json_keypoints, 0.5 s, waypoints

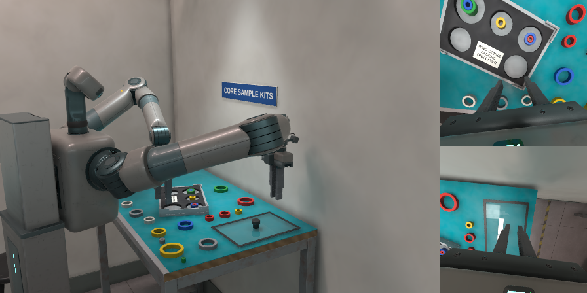R 600 -389 129, 0 0 -100, -26 -96 0, 22. L 379 10 63, 1 1 -100, 2 -100 -1, 61. Camera -435 -1243 612, 65 73 -22, 74 -67 -1
{"right": {"points": [600.0, -388.7, 248.8, 605.9, -368.5, 128.8, 594.8, -409.1, 128.7]}, "left": {"points": [377.4, 9.7, 183.5, 379.6, -30.2, 63.3, 377.6, 50.8, 63.7]}}

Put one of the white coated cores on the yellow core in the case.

{"right": {"points": [599.9, -388.7, 248.6, 606.0, -368.5, 128.6, 594.8, -409.0, 128.5]}, "left": {"points": [287.8, -28.0, 177.4, 288.6, -68.7, 57.4, 287.2, 12.3, 57.3]}}
